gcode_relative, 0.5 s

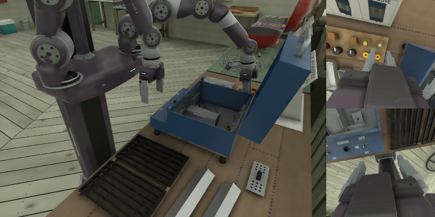R 286 24 207, 0 0 -100, 0 -100 0, 94. L 583 418 118, 21 0 -98, 0 -100 0, 30. Base. Camera 676 -523 594, -44 70 -56, 85 53 0

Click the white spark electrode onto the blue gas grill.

T2 G91 G1 X9.9 Y0.4 Z-21.4 A-0.1 B-1.8 C0.0 S30.2
